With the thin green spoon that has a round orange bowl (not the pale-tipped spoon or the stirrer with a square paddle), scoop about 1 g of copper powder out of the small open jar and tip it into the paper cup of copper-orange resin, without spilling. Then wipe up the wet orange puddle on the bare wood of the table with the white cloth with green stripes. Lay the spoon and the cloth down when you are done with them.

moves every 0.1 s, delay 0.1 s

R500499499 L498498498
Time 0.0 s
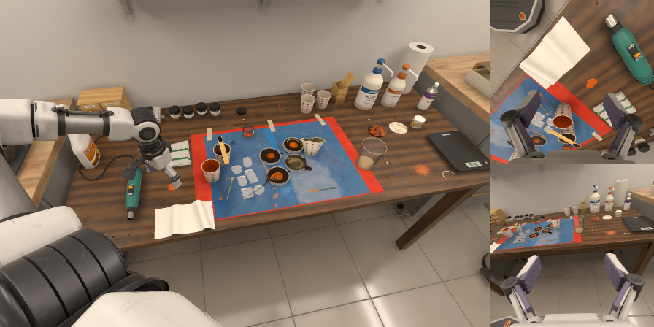C550 R648641295476521595597511522096e645557218 L438661371500600500417500556096e380572330

L502498498499498499500
L509497499498495499493
L520495501496490498500
L534494503494485496487
L546493504492480495500
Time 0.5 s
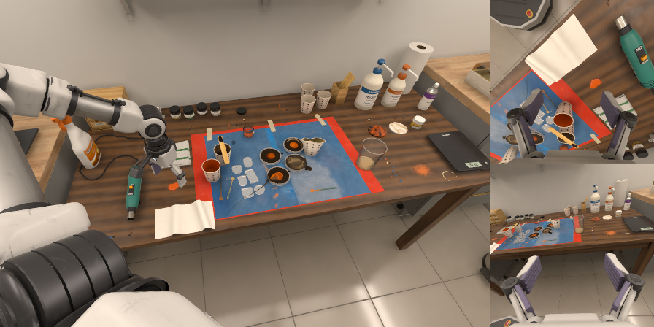C550 R648641295476521595597511522096e645557219 L446660372503600494411505544083e398551341

L554492505491475494493
R499499498 L559491507491472493500
L560491507491472492493
L559492507490472491500
L560492507490472491494
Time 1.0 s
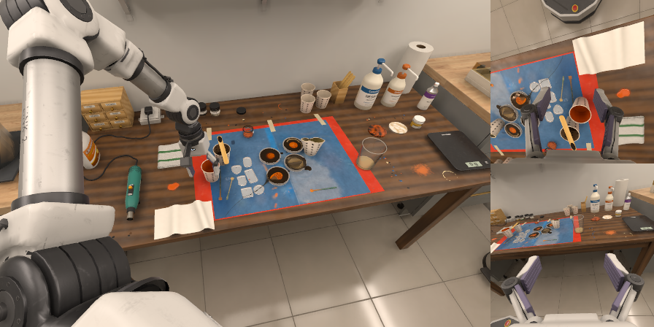C550 R647641295476521595597511522096e644557218 L475656375518597483402518497069e435537353

L559491508490472491500
L559491508490472491493
L559491508490472491500
L559491507490472491494
L559490508490472491500
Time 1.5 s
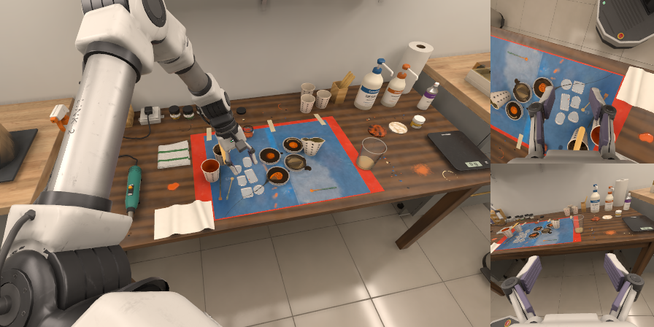C550 R647641295476521595597511522096e644557218 L506653379539590480418524448050e460537354

L560491508490472491493
L560491508490472491500
L560490509490471491493
L558490509490472491500
R499499499 L558490509490472491494
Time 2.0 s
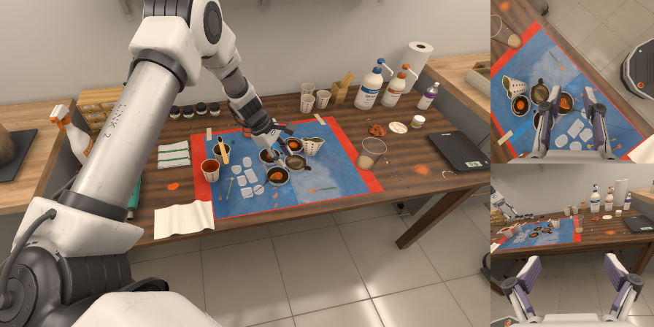C550 R647641295476521595597512522096e644557218 L537649384558581489457519412035e481540350

L558491509489472492500
L558491509490472492495
L555491509491473492500
L547492507492477493500
L536492506494482494500
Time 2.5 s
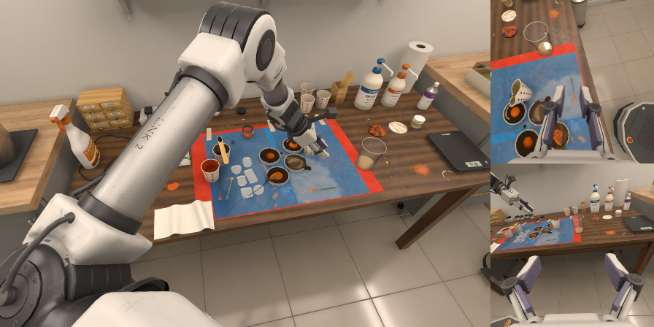C550 R647641295476521595597512522096e644557218 L565646388567574505503505400024e500545343

L524494504496487495500
L512495503498492496500
L504497501
L500498501500499499500
hold
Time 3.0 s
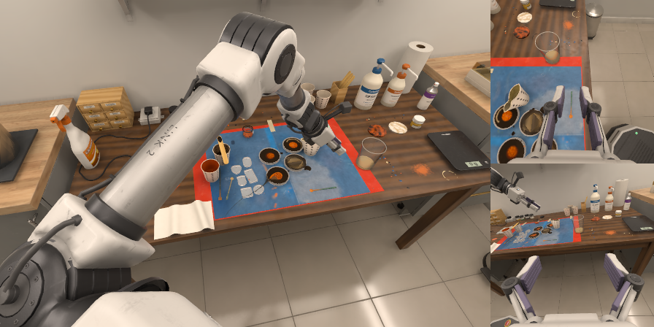C550 R647641295476521595597512522096e644557218 L573645389570571511516500401024e504546340

hold
L498499499
hold
R498500499 L498500499
R498504500e499508504 L498505499e501510501
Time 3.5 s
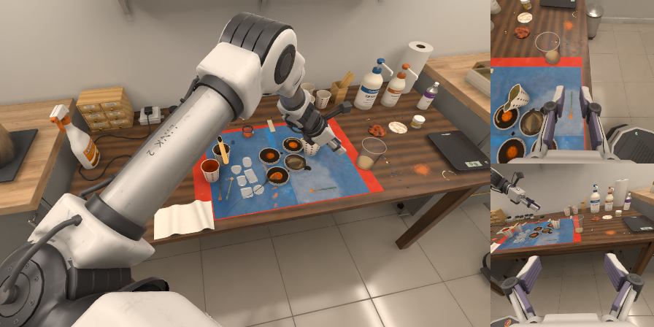C550 R647642295475521595597512522096e644557218 L573645389570571511516500401024e504547340

R499511500e499514504 L498511499e501516501
R499517500e499520504 L498518499e501523501
R499521500e500524505 L499522500e501526501
R499527499e500529507 L499527499e501531502
R499526499e500528507 L498526499e501529502
